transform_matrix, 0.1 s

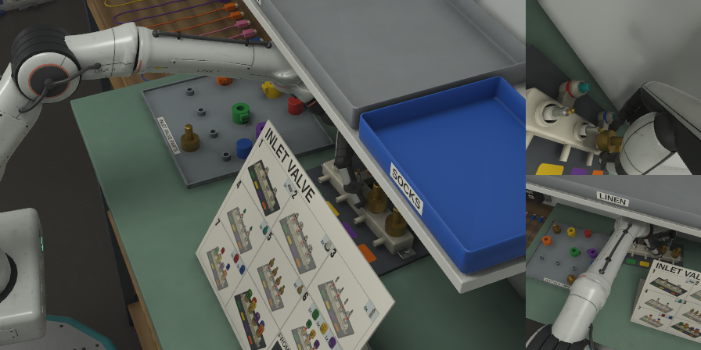R 822 -97 67, -2 -56 -83, 100 -7 2, 25, tips 20 34 176, 21 97 178, 10 64 90, -14 60 80, -31 58 73. Base. Camera 407 -1131 1130, 14 72 -68, 98 -22 -3
matrix: 0.066 0.998 -0.022 0.822 0.827 -0.067 -0.558 -0.097 -0.558 0.019 -0.830 0.067; gripper: 0.025; thumb: 0.020 0.034 0.176; index: 0.021 0.097 0.178; middle: 0.010 0.064 0.090; ring: -0.014 0.060 0.080; little: -0.031 0.058 0.073
base: 0.000 0.000 0.000

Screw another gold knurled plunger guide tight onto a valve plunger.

matrix: -0.166 0.975 0.148 0.820 0.788 0.221 -0.574 -0.097 -0.593 0.022 -0.805 0.067; gripper: 0.024; thumb: 0.021 0.034 0.176; middle: 0.009 0.061 0.101; ring: -0.014 0.058 0.088; little: -0.030 0.055 0.080
